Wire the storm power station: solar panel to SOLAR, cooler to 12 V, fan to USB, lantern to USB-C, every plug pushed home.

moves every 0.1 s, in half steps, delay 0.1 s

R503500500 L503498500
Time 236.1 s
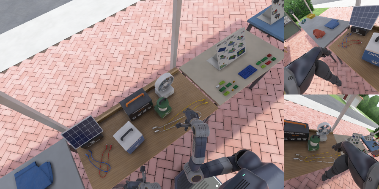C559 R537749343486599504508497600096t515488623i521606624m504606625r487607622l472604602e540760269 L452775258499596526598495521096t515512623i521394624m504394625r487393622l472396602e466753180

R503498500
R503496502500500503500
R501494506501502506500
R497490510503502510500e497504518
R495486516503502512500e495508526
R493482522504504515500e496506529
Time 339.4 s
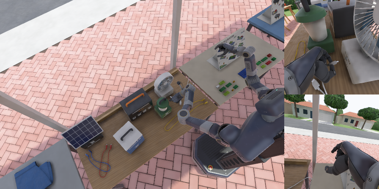C559 R624765497443581518478465591031t515517625i515583626m506544574r490540566l479539559e695800440 L529847436474589538575494565001t518465606i518443608m506455562r490458556l478458551e542786363

R394498477513486499500t500508500i500488500e452492505 L515504481501518491500
R395498475513486499500t500508500i500487500 L510504485500512493500
R396500474512488500500t500510500i500487500 L506502490
R397500472512488500500t500504500i500492500
R398502470510488499500t501511497i502488497m500500499r500500499 L499498497
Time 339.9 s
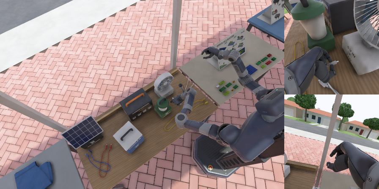C559 R595765491443580520466455583008t515531625i515564626m506544574r490540566l479539559e681798442 L533848432484590542582488556001t518465606i518443608m506455562r490458556l478458551e537786355

R399502469510488499500t500502500i501496500m500500501r500500501e449486498
R397502468511486502500t500509497i501490497m500500499r501500500e450484497
R398502466511486502500t502519492i503480491m500500497r500500498l500500498e446484492
R401502465509488501500t500502499i500498499m499500500r501500500l500499500e443482489
R401504465509488501500t500501500i499499500m500500497r500500497l500500497e442480487
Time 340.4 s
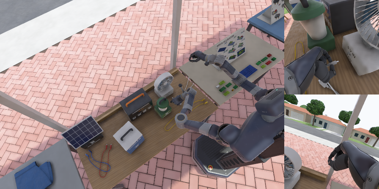C559 R566766483441578520456448574000t516542621i520551623m506544572r490540565l479539558e667794441 L532848432484590542582489556001t518465606i518443608m506455562r490458556l478458551e536786355

R400502463510488504500t499493502i495507502m500500502r500500501l500500501e443482482
R403504459508488503500t500501500i499499500m501500500r499500500e442480480
R404506458508490503500t500500501i499501500m500500502r500500502e441478477
R405506456508490503500t501509497i501492497m500500498r500500499l501500499
R406506454508490503500t501514495i502487495m500500497r500500497l501501497
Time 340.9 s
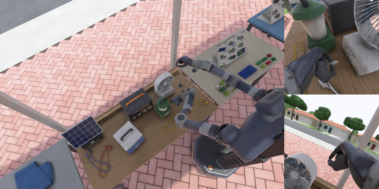C559 R538768473438576519449443564000t515539623i517554624m506544573r490540565l478539559e651788436 L532848432484590542582489556001t518465606i518443608m506455562r490458556l478458551e536786355

R406506454510490504500t499495502i499505502m500500502r500500501l500500501 Lt502494498r500499499
R409506456508490505500m500500502l500500502
R418508462507490504500i499506502r500500502l500500502
R445520474503494502500m500500501r500500501l500500501
R474532486502496501500
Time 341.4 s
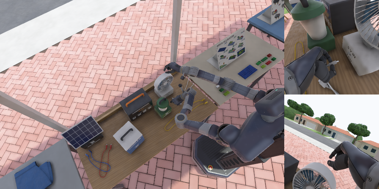C559 R513771462435574517444438555000t514536625i516558625m506544573r490540566l479539559e634780426 L532848432484590542582488556001t519465606i518443608m506455562r490457556l478458551e536786355

R493536496
R503534499
R504526500
R504516500
R506514499
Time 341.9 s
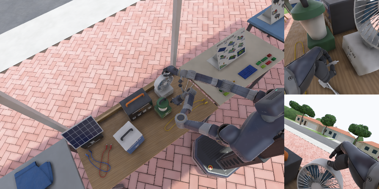C559 R510779461434573517444437554000t514535625i516558625m506543574r490540566l478539560e632783423 L532848432484590542582489556001t519465606i518443608m506455562r490457556l478458551e536786355

R506512499
R502510501t500497500
Rt500495501
Rt500494501
R502506501t500493502
Rt500492502
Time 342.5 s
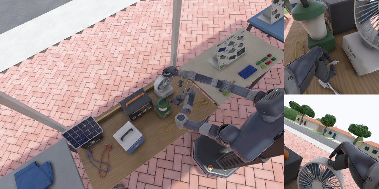C559 R511780461434573517444437554000t516539623i516558625m506543574r490540566l478539560e633784423 L532848432484590542582489556001t519465606i518443608m506455562r490457556l478458551e537786355

Rt499491502
L502498501
Rt499490503
Rt499489503 L502500501
hold
Rt499488503
R503508499t499487503
hold
Rt499486503 L495498504500502500500
L481500514500504500500
Rt499485503 L472500522500506500500
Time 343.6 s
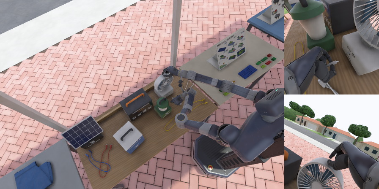C559 R511780461434573517444437554000t515538624i516558625m506543574r490540566l478539560e633784423 L532848433485590542583488555001t519465606i518443608m506455562r490457556l478458551e537786356

L469502526500506500500
Rt498484502 L475500524500504500500
L482500521
Rt498484502 L488498516e507492514
Rt498484503
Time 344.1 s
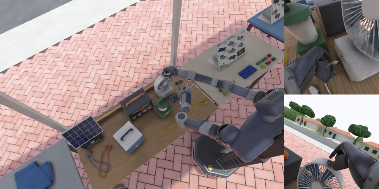C559 R511780461434573517444436554000t515537624i516558625m506543574r490540566l478539560e633784423 L525849439487590542585488552001t519465606i518443608m506455562r490457556l478458551e538786358

Rt498484503
Rt498484503
hold
Rt499483503 L501500498
hold
hold
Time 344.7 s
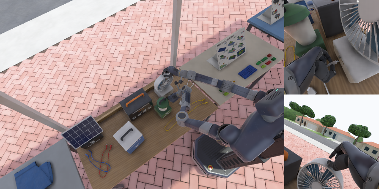C559 R511780461433573517444436554000t515536624i516558625m506543574r490540566l478539560e633784423 L524849440486590542585488552001t519465606i518443608m506455562r490457556l478458551e538785359

L498498503498500499500
L496500507
Rt498483503 L495500508
L496498507
L496498507
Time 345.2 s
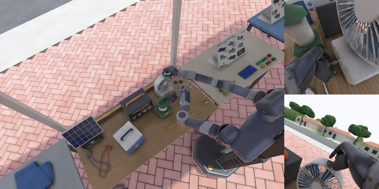C559 R511780461433573517445436554000t515536624i516558625m506543574r490540566l478539560e633784423 L523849442487590541584488552001t519465606i518443608m506455562r490457556l478458551e539785360

L497498508
Lt501493497
Lt502492496i502508495
Lt502491495i502510494
Lt502489495i502511494
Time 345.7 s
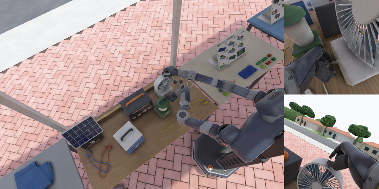C559 R511779461433573517445436554000t515535624i516558625m506543574r490540566l478539560e633784423 L522849442487590541584488552000t518464606i519443608m506455562r490457556l478458551e540785361

Rt499483502 Lt502488494i502512493
Lt502487493i503513492
L500498504t502484491i503516489
L499498509t503479487i503521484
L495498511499502502500t504479486
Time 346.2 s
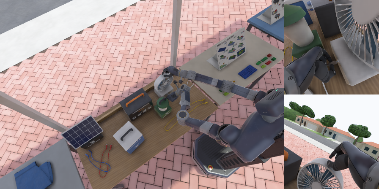C559 R511779461433573517444436554000t515535624i516558625m506543574r490540566l478539560e633784423 L522849442487590541584488552000t518464605i518443608m506455562r490457556l478458551e540785361

L497496512491502513500t504478486i505522484
L498494511485500524500
Rt500484503 L499494509487500520500t505478486
L499494509495500511500
L497496508504502498500
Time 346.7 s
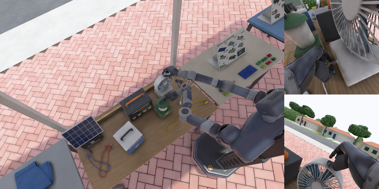C559 R511779461433573517445436554001t515535624i516558625m506543574r490540566l478539560e633784423 L522849443476591533585504553000t517463606i518442608m506455562r490457556l478458551e544785366

L496498510511502486500
L495498508514500483500e483494482
Re502500501 L496498507512500484500
Rt500484502 L497498508512502484500
L497498508514502483500
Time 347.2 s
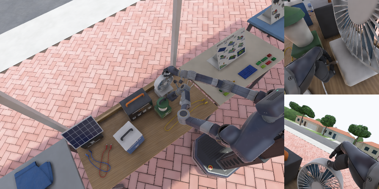C559 R511779461433573517444436553000t515535625i516558625m506543574r490540566l478539560e633784423 L522849443487590541584489552000t517463606i518442608m506455562r490457556l478458551e541784363

Rt499485502 L497498505515500481500
L497500505512500481500
L498500506505502492500
L500498504498502503500
Rt499486502 L501498506490500515500
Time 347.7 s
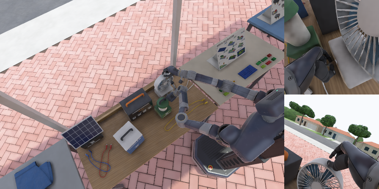C559 R511779461434573517444436554001t515535624i516558625m506543574r490540566l478539560e633783423 L522849444498588548582474550000t517463606i518442608m506455562r490457556l478458551e537786357

L501496506485500524500
L501496506489500517500
L500496504496500507500
Rt499487503
hold
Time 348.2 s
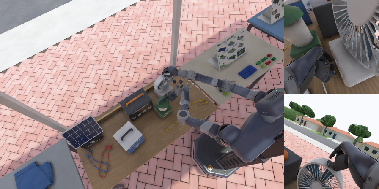C559 R511780461434573517444436554001t515535624i516558625m506543574r490540566l478539560e633783423 L521849444487590541584488552000t517463606i518442608m506455562r490457556l478458551e541785362

hold
L497496508
L498494511
hold
Rt499487502 L498494511
L498496511
L496498510
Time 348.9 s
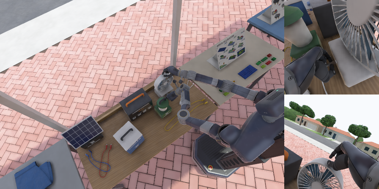C559 R511779461434573517444436554000t515536624i516558625m506543574r490540566l478539560e633783423 L521849444487590541584488553000t517463606i518442608m506455562r490457556l478458551e541785363

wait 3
L496496510
Lt506479486i506523482
hold
hold
L500496504
Rt500486503 L503496499
L505496496
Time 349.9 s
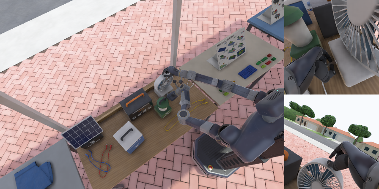C559 R511780461434573517444436554000t515536624i516558625m506543574r490540566l478539560e633783423 L521849444487590541584488553000t517463606i518442608m506455562r490457556l478458551e541785362

L507496493
Rt499487502
L506498494
Rt498488502 L505498496e499492502
hold
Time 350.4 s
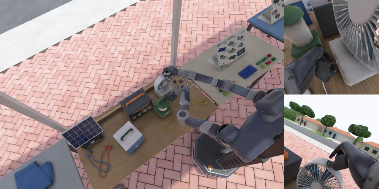C559 R511779461434573517444437554001t516535625i516558625m506543574r490540566l478539560e633783424 L522849444487590541585488552000t520463606i518443608m506455562r490457556l478458551e540786361

Rt498488502
hold
hold
L504496493
L505496492
Rt498488501
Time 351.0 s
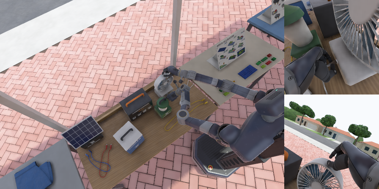C559 R511779461434573517444437554001t516535625i516558625m506543574r490540566l478539560e633784423 L522849443487590541585488552000t521464606i518443608m506455562r490457556l478458551e540784361

Rt498489501
hold
Rt497489502
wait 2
Rt498490503 L502498497t501478486
L500498500
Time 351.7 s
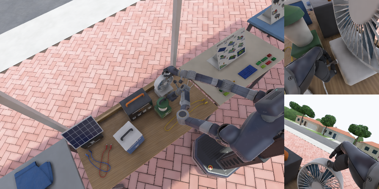C559 R511780461434573517444437554001t515535624i516558625m506543574r490540566l478539560e633784423 L522849443487590541585488552000t521464606i518443608m506455562r490457556l478458551e540784361

L498496503
L496496507
Rt498489502 L496498507
hold
hold
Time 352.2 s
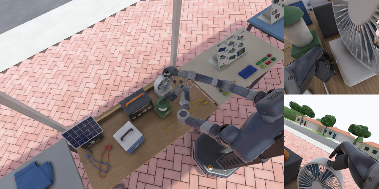C559 R511780460434573517444437554000t515537624i516558625m506543574r490540566l478539560e633784423 L522849444487590541584488552000t519464606i518443608m506455562r490457556l478458551e541785362

Rt499488502
hold
R501510503 Lt502483491i504518487
R502496501 Lt501494497i502507496
R500478500t499488502 Lt500501500i500499500
R500464500 L500496504t501502500i500498500
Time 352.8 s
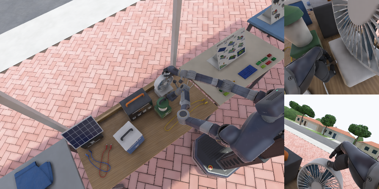C559 R511778461434573517444437554004t514531625i516558625m506543574r490540566l478539560e633783423 L521849444487590541584488552000t518464606i519443608m506455562r490457556l478458551e541785362

R503456499t501500500 L501494503t501504500i499497500
R506458499t501508499 L505488496t501505502i499496500
R507466497t501509498 L509476487t500507501i499492499m500501505r500502504l500502504
R505478496t501507499 L512464474t499504500i499494499m500501506r500501504l500501503
L515460469i500497499m500500506r500502507l501502506
